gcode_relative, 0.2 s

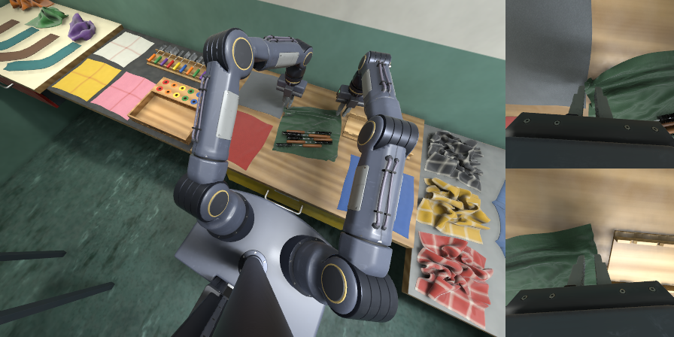R 679 -46 866, 0 0 -100, 26 -97 0, 16. L 614 186 863, -1 0 -100, 7 -100 0, 16. Base. Head 30 66. Camera 27 30 1464, 35 20 -92, 50 -87 0

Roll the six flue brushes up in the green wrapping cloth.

T1 G91 G1 X-8.5 Y-2.5 Z10.9 A-0.1 B0.1 C6.4 S15.8
T2 G91 G1 X-9.5 Y0.8 Z9.9 A-0.1 B0.0 C-7.3 S16.0
